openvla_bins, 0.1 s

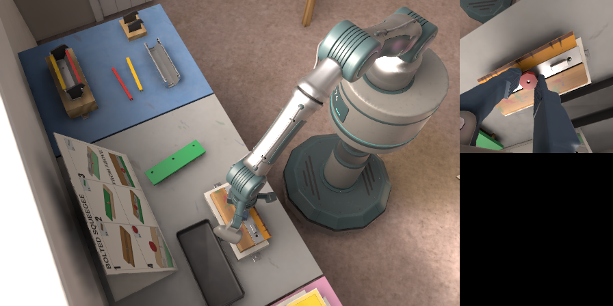R 37 182 1263, -1 48 88, -27 85 -46, 28. Base. Camera 2111, 1 -47 -88

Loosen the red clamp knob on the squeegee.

131 128 128 129 109 90 1 128 128 128
